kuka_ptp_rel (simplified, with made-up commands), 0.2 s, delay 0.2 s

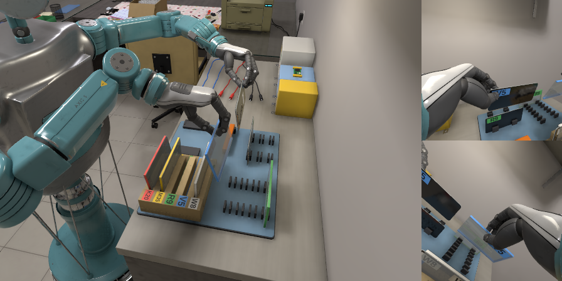R joints 100 30 -71 106 39 -81 64, 610 -75 203, 44 5 -90, 89 13 44, 2, tips 17 39 122, 22 56 123, 5 56 121. L joints 91 59 -74 109 56 -33 81, 614 163 186, 33 -70 -63, -93 -12 -35, 0, tips 17 -44 121, 24 -56 124, 5 -55 121. Torso joints 269. Base. Camera 751 -537 586, -24 72 -65, 95 31 0

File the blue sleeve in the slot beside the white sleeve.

R: GRIP(0.0)
L: PTP_REL {A1 -1.25, A2 0.73, A3 0.96, A4 1.68, A5 -2.55, A6 0.01, A7 1.78}
